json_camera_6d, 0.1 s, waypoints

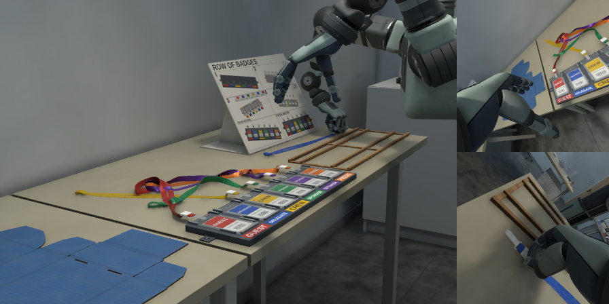R 366 -59 1983, 2 97 24, 75 14 -65, 0, tips 15 37 88, 16 47 90, 5 37 55, -8 34 50. L 141 -98 1037, 2 97 24, 98 3 -21, 81, tips 13 10 103, 18 -89 104, 3 -90 105, -11 -90 102. Base. Camera 427, -2 -97 -24
{"right": {"position": [0.366, -0.059, 1.983], "rotation": [0.660, -0.200, 0.724, 0.750, 0.144, -0.645], "gripper": 0.000, "thumb": [0.015, 0.037, 0.088], "index": [0.016, 0.047, 0.090], "middle": [0.005, 0.037, 0.055], "ring": [-0.008, 0.034, 0.050]}, "left": {"position": [0.141, -0.098, 1.037], "rotation": [0.208, -0.240, 0.948, 0.978, 0.030, -0.207], "gripper": 0.081, "thumb": [0.013, 0.010, 0.103], "index": [0.018, -0.089, 0.104], "middle": [0.003, -0.090, 0.105], "ring": [-0.011, -0.090, 0.102]}, "base": [0.000, 0.000, 0.000]}

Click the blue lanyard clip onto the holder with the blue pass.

{"right": {"position": [0.367, -0.067, 1.981], "rotation": [0.661, -0.200, 0.723, 0.750, 0.143, -0.646], "gripper": 0.011, "thumb": [0.014, 0.022, 0.091], "index": [0.014, 0.058, 0.092], "middle": [0.005, 0.037, 0.058], "ring": [-0.008, 0.034, 0.055]}, "left": {"position": [0.141, -0.098, 1.037], "rotation": [0.208, -0.240, 0.948, 0.978, 0.030, -0.207], "gripper": 0.081, "thumb": [0.013, 0.010, 0.103], "index": [0.018, -0.089, 0.104], "middle": [0.003, -0.090, 0.105], "ring": [-0.011, -0.090, 0.102]}, "base": [0.000, 0.000, 0.000]}
